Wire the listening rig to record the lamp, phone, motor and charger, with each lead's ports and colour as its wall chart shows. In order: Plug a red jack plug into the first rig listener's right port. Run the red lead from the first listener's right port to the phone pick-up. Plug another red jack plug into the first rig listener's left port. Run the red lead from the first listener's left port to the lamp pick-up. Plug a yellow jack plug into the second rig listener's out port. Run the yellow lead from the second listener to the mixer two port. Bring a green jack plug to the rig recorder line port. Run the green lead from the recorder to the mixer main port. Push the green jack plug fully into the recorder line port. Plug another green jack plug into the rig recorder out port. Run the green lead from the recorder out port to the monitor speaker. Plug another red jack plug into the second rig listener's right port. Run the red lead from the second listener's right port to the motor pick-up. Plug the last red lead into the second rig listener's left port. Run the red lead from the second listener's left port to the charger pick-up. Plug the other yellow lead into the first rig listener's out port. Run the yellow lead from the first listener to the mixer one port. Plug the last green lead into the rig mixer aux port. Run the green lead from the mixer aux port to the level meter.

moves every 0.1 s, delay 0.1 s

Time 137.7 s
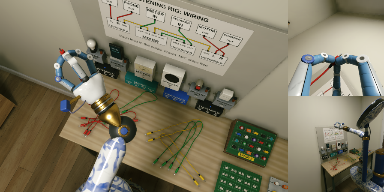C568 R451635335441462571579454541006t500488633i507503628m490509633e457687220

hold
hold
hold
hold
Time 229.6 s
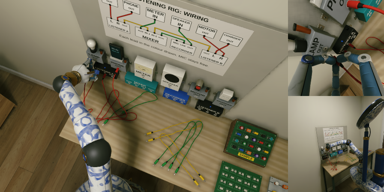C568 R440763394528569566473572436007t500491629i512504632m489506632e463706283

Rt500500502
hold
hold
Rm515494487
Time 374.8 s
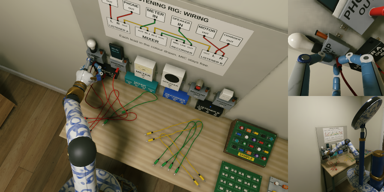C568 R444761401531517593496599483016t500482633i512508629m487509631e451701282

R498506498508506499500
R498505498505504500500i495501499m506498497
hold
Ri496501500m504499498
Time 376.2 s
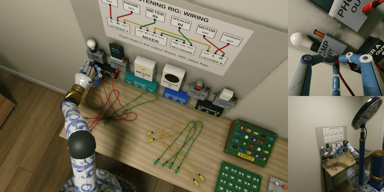C568 R443763401538507592497600494013t500488633i513508633m487508632e449706289

Rt500515488i479488482m521488482
Rt500515488i479488481m520489482
R500500500i480489482
R502500504
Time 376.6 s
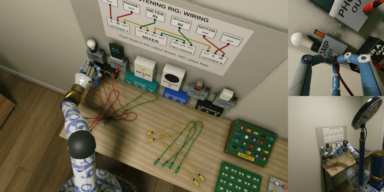C568 R443763400538507592497600494007t500489631i511505631m490506630e449706289

R504500509
R506501512m519488483
R506501512
R506501511
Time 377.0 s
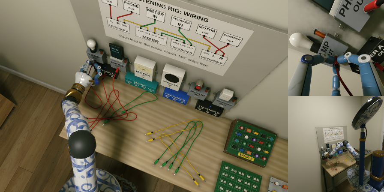C568 R443762402538507592497600494007t500489631i511506631m490506630e450707290

R504501506
R502501502
R500501498
Rm520489482
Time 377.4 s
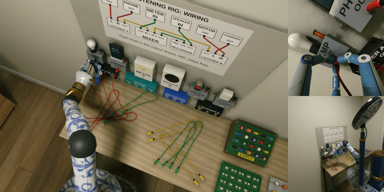C568 R444762403538507592497600494007t500489631i511506631m490506630e450707290

hold
R501501499
hold
Rt500512491i484492487m515491487
Rt500504497i494497496m506497496
Rt500499500i500500501m500500501
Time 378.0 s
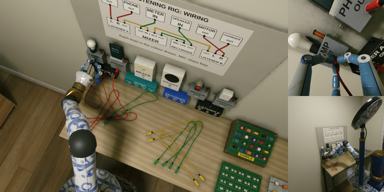C568 R444763403538507592497600494007t500489631i511505631m490505631e450707290

Rt500499500i501501500m499501500
Rt500498500i502501500m498501500
Rt500498499i502502499m498502499
Rt500496499i503502499m497503499
Ri502502500m497502500
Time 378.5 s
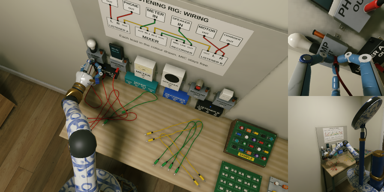C568 R444763403538507592497600494012t500486632i512506631m488506631e450707290

Ri502501501
Rt500498501i501501501m498501501
Ri501501501m499501501
Ri501501501m499501501
Ri501501501
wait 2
R498500495i501501500m499500500
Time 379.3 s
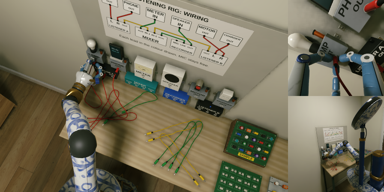C568 R444763403538507592497600494020t500482632i516509632m485509632e450707290

R495499489t500499500i502501500m498501500
R493496484
R492492481t500498500i502501500
R491491478
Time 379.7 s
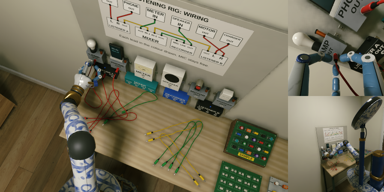C568 R442762398538507592497600494023t500481632i517510632m483510632e449705287

R490490475
R488491470497499500500
R488492463493498502500
R494492456485495504500
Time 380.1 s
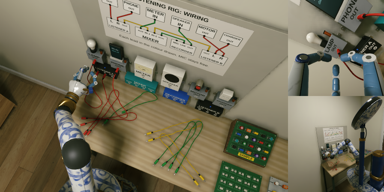C568 R437758387537508592497600492025t500479632i518510633m483510632e447698278

R501493451478493506500
R510495451476492507500
R516497455477492507500
R517498464482494505500
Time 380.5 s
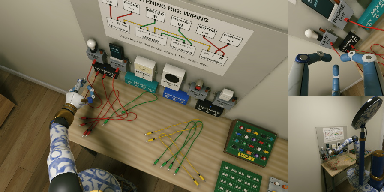C568 R437756367527536589491593466025t500479632i518510633m483510632e445687249

R514498473489496503500
R508500486495498502500
hold
R501501500
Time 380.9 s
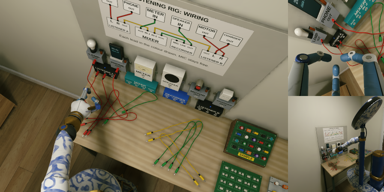C568 R443756354519552584488586450025t500479632i518510633m483510632e441687230

R501501500499500500500
hold
hold
hold
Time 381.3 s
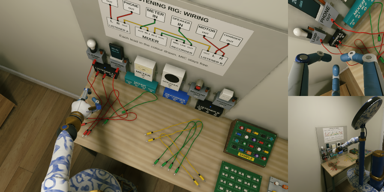C568 R443756354518553583488585449025t500479632i518510633m483510632e441687230

hold
B500496500
B500486500
B500473500
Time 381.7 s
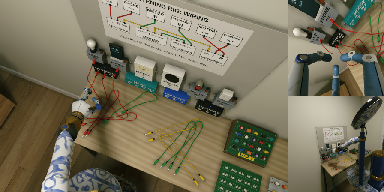C568 R444757354519553583488585449025t500479632i518510633m483510632e441687230

B500464500
B500463500
B500468500
B500479500
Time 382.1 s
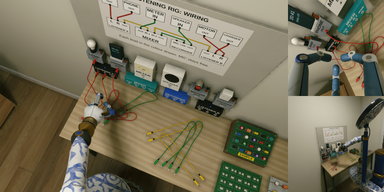C568 R458756348518553583488585449025t500479632i518510633m483510632e454687225

hold
R498500501
hold
hold
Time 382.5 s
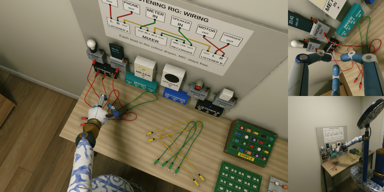C568 R461756347518553583488585449025t500479632i518510633m483510632e459687223

hold
hold
R511509494497498497500
R523519487494495493500
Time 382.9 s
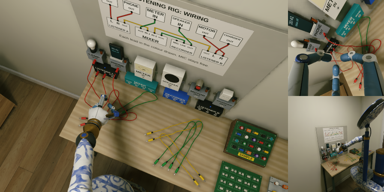C568 R462757347518553583489585448025t500479632i518510633m483510632e459687223

R531525482492490490500
R535530479489485487500
R538531479487481486500e499500503
R538531480486478487500e501499511
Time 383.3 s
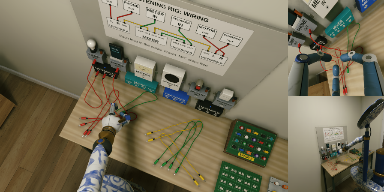C568 R475768338513561578513577437025t500479632i518510633m483510632e459687221

R537532479485476489500
R535530480486476492500
R534529481486475495500
R534527482487474497500
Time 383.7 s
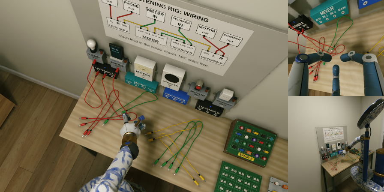C568 R490782329496576565548558435025t500479632i518510633m483510632e462686227

R534527482488474499500
R534527482488473502500
R534528483489473505500
R534529483491474507500
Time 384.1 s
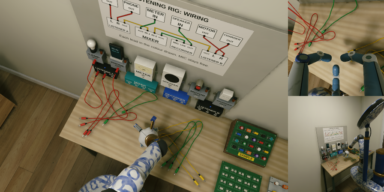C568 R505794320473585544572549451025t500479632i518510633m483510632e478689242

R531530484493477508500
R527530486494480508500
R518527491495486506500
R510523495496491505500
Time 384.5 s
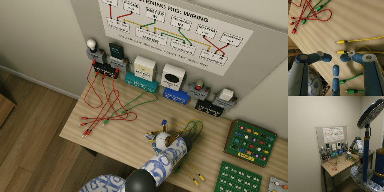C568 R517807312451584523579554471025t500479632i518510633m483510632e499699256

R504513498498495503500
R501504500
hold
hold
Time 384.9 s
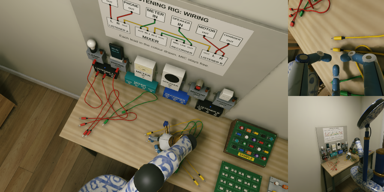C568 R518812311446583517579556475025t500479632i518510633m483510632e506705261

hold
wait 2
R500499501
hold
hold
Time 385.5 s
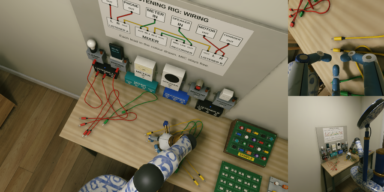C568 R518812312447583517579556475025t500479632i518510633m483510632e506705261

hold
R494502507
R487505513
R487509513
R491511508
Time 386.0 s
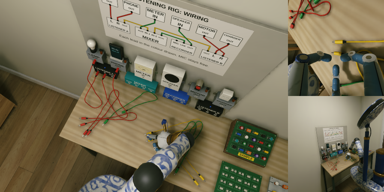C568 R515813315447583517579556475025t500479632i518510633m483510632e506705263

R496512504500501500500
R498511502500499500500
R499507500500489500500
R500503499500479500500
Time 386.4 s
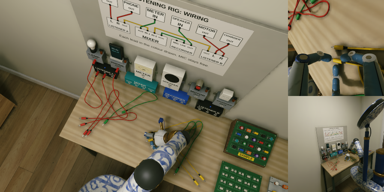C568 R513818317446583517579556475025t500479632i518510633m483510632e507708265

R500501499500475500500
R500500499500474500500
R500499499500474500500
R500500500500476500500
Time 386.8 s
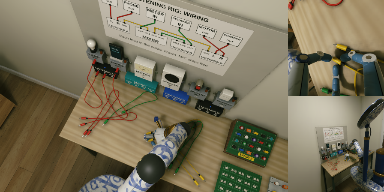C568 R513819316444583497583556504025t500479632i518510633m483510632e509713271

R500500500500486500500
R500500500499496499500
hold
R500500500500500500500
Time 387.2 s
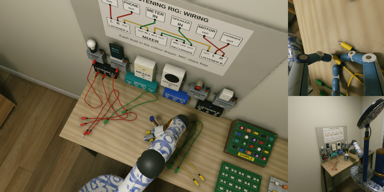C568 R513819316446583485580556523025t500479632i518510632m483510632e508716274

hold
hold
hold
hold
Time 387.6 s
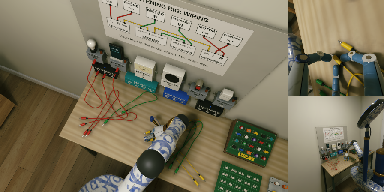C568 R513819316446583484580556523025t500479632i518510632m483510632e508716274

R499502500t500502500i499499500m501500500
R498505499500499500500t500505500i494497500m504498500
R498504499i496498500
Rt500504500i496498500
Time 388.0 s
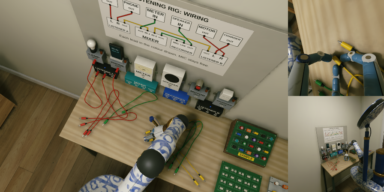C568 R512820316446583484580556523022t500481632i517509632m484509632e509716275

Rt500503500i496498500m504498500
Rt500503500i496498500
Rt500504500i496499500m504498500
Rt500501499i497499498m502500499
